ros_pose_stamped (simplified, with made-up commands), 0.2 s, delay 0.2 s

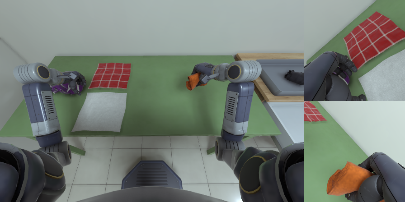R 517 -216 977, 17 6 -98, 93 33 18, 13, tips 13 26 125, 21 55 126, 4 53 126, -13 49 122, -28 49 109. L 508 374 932, 0 0 -100, -100 0 0, 52, tips 15 -14 124, 21 -80 125, 4 -80 125, -13 -81 122, -27 -83 109. Base. Head 0 56. Camera 104 0 1411, 56 0 -83, 0 -100 0
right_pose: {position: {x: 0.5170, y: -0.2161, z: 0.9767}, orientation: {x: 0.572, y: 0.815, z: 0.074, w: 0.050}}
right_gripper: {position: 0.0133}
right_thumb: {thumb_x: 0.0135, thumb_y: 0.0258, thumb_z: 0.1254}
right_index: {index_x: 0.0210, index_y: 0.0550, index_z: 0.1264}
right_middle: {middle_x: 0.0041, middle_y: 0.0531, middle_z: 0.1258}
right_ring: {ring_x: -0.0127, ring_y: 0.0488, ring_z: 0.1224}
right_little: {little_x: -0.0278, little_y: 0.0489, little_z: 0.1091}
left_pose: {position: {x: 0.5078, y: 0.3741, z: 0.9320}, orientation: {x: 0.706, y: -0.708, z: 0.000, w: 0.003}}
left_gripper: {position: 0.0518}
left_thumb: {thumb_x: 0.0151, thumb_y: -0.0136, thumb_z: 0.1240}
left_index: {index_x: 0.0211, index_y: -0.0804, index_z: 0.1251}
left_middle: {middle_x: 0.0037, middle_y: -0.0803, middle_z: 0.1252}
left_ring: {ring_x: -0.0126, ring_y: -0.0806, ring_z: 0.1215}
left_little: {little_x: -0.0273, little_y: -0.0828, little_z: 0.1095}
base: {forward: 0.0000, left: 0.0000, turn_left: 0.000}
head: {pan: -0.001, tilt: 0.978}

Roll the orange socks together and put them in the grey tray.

right_pose: {position: {x: 0.5171, y: -0.2143, z: 0.9762}, orientation: {x: 0.572, y: 0.815, z: 0.073, w: 0.051}}
right_gripper: {position: 0.0000}
right_thumb: {thumb_x: 0.0148, thumb_y: 0.0336, thumb_z: 0.1241}
right_index: {index_x: 0.0210, index_y: 0.0508, index_z: 0.1247}
right_middle: {middle_x: 0.0043, middle_y: 0.0506, middle_z: 0.1247}
right_ring: {ring_x: -0.0122, ring_y: 0.0467, ring_z: 0.1215}
right_little: {little_x: -0.0275, little_y: 0.0487, little_z: 0.1091}
left_pose: {position: {x: 0.5078, y: 0.3741, z: 0.9319}, orientation: {x: 0.706, y: -0.708, z: 0.000, w: 0.003}}
left_gripper: {position: 0.0522}
left_thumb: {thumb_x: 0.0152, thumb_y: -0.0131, thumb_z: 0.1237}
left_index: {index_x: 0.0211, index_y: -0.0814, index_z: 0.1245}
left_middle: {middle_x: 0.0037, middle_y: -0.0807, middle_z: 0.1246}
left_ring: {ring_x: -0.0127, ring_y: -0.0808, ring_z: 0.1211}
left_little: {little_x: -0.0272, little_y: -0.0830, little_z: 0.1094}
